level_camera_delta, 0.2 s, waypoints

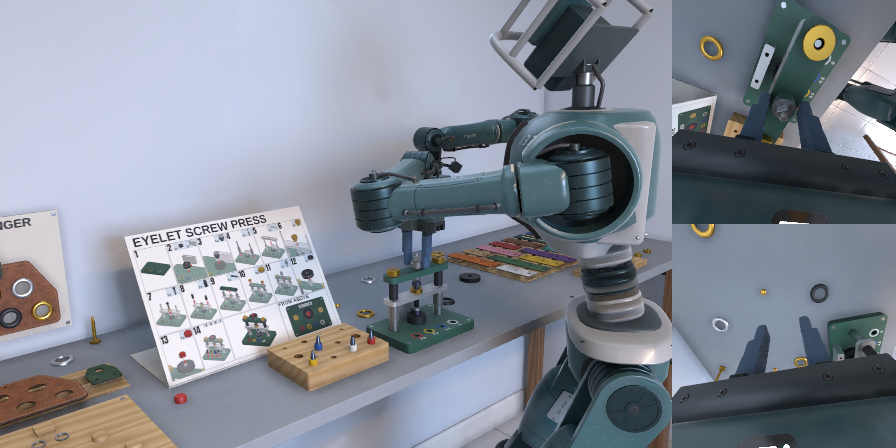R 230 346 1530, 1 100 1, 64 0 -77, 37. L 166 378 1283, -1 100 0, 78 1 -63, 34. Base. Camera 540, -1 22 98, 100 3 0

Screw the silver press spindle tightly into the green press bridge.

L500500500500500500468 B500500500
